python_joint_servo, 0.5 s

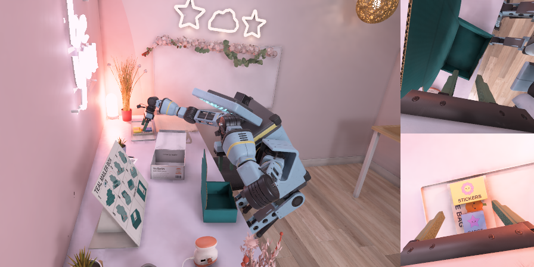R joints 108 52 -29 33 55 -86 -31, 626 -679 57, 37 1 -93, 2 -100 -1, 110. L joints 135 58 -53 135 128 -116 -2, 313 253 229, 0 0 -100, -100 -1 0, 40. Torso joints 263. Base. Camera 700 1215 839, -24 -88 -40, -97 24 5
right.servo_j([1.889, 0.913, -0.502, 0.576, 0.960, -1.494, -0.545])
right.gripper.move(0.110)
left.servo_j([2.352, 1.012, -0.927, 2.359, 2.238, -2.018, -0.028])
left.gripper.move(0.040)
torso.move(0.263)
base.move(0.000, 0.000, 0.000)

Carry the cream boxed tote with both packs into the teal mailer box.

right.servo_j([1.821, 0.928, -0.463, 0.587, 0.995, -1.417, -0.561])
left.servo_j([2.351, 1.014, -0.926, 2.359, 2.238, -2.018, -0.029])
